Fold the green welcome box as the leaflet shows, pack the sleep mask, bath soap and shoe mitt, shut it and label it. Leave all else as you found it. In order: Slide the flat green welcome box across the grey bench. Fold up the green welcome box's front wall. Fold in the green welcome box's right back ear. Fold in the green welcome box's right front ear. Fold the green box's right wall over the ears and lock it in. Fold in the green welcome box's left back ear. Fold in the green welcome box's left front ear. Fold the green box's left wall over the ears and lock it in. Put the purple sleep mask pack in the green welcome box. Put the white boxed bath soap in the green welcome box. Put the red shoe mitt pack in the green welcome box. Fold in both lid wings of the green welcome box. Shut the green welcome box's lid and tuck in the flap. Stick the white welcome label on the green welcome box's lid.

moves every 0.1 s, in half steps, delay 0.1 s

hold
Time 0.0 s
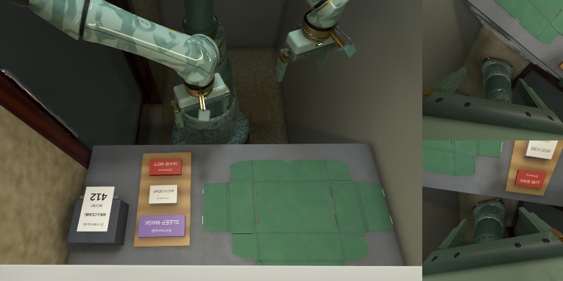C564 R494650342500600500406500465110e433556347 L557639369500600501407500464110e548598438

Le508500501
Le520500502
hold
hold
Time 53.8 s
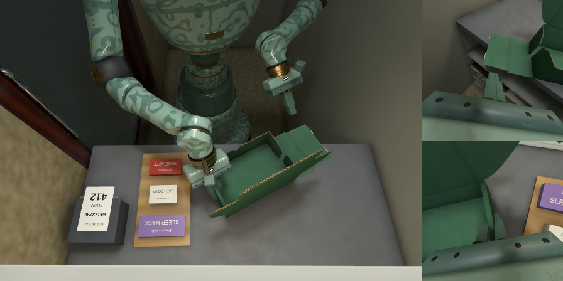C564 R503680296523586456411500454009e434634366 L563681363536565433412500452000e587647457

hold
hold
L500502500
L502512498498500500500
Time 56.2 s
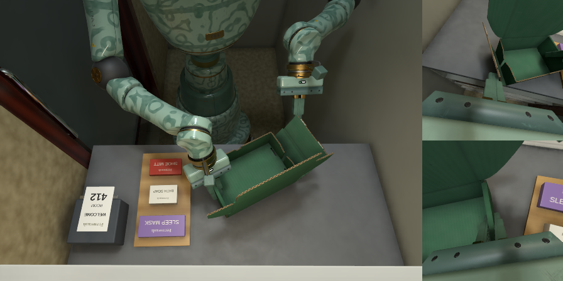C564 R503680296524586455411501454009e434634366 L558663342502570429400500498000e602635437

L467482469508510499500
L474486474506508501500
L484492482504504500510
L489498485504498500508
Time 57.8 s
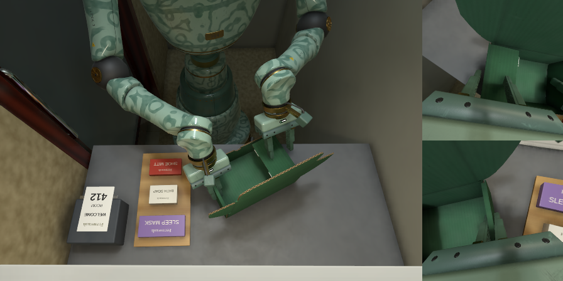C564 R503680296523586455411500454009e434634366 L547670324520587455409500459050e574637408

L510538497500490498492
L512540497500492498500e504500500
L514540497500496500490
L514532501
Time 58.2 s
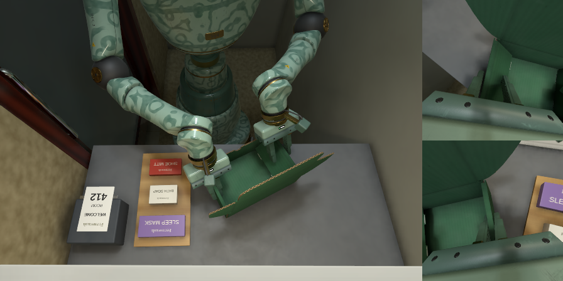C564 R503680296523587455411500454009e434634366 L549677323523587456412500453039e573637409

L514524505500500498480
L514508505
L517502508502500498490
L516500505502500496490
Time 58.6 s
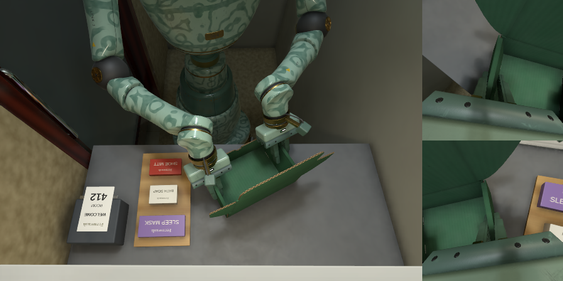C564 R503680296523587456411500454009e434634366 L550681324522587455412498453021e575638410

L510498501503498494490
L508498501503498494490
L508500501503500494491
hold
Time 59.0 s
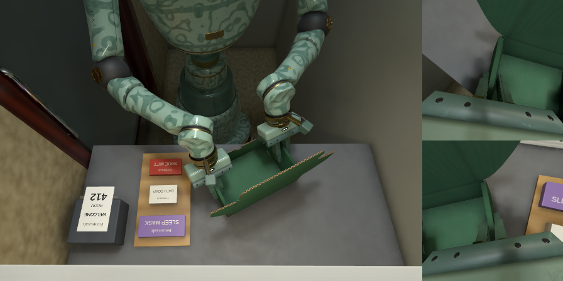C564 R504680296524587456411501454009e434634366 L551680324521587455412497453018e575638411

hold
hold
hold
hold
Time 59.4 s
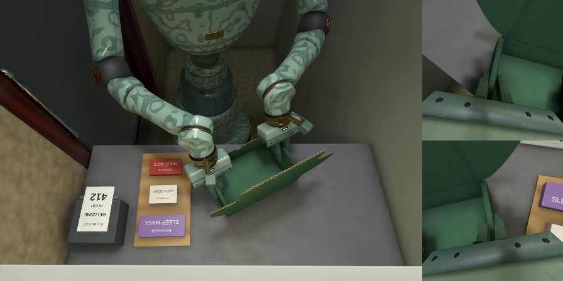C564 R504680296524587456411501454009e434634366 L551681324522587455412498453017e575638411

hold
L506500501502498496500
hold
hold
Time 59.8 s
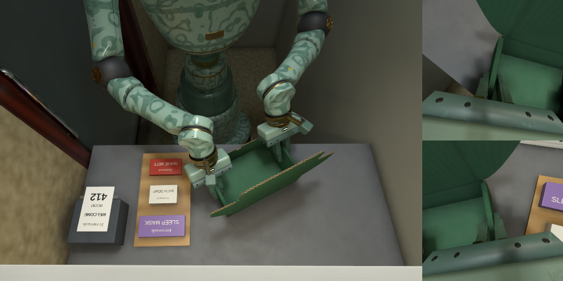C564 R504680296524587456411501454009e434634366 L551680324522587455412498453016e575638411

L506498501
L506496501
L506494501
hold
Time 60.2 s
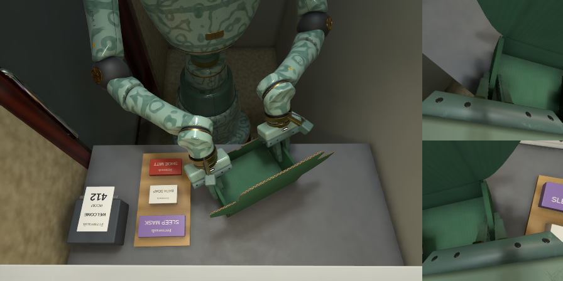C564 R504680296524586456411501454009e434634366 L551680324522587455412498453015e575638410

hold
L506498501500500496490
hold
hold
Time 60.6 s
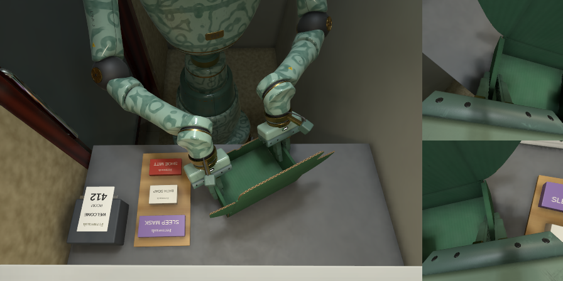C564 R503680296524586456411501454009e434634366 L551680324522587455412498453014e575638410

L504498500502498498494
L504498500502498498495
L504498500500498498495
L504498498500498498495
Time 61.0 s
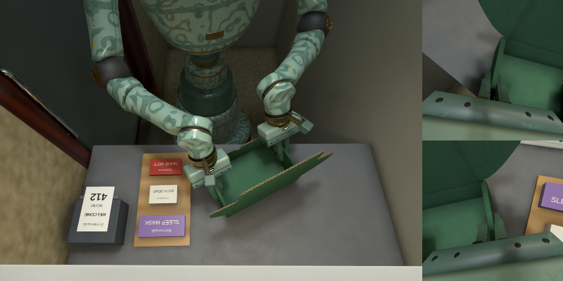C564 R503680296524586456411501454009e434634366 L551680324523587456412499453009e575638410

hold
hold
L502500500500498500500
L502504500
L504512500
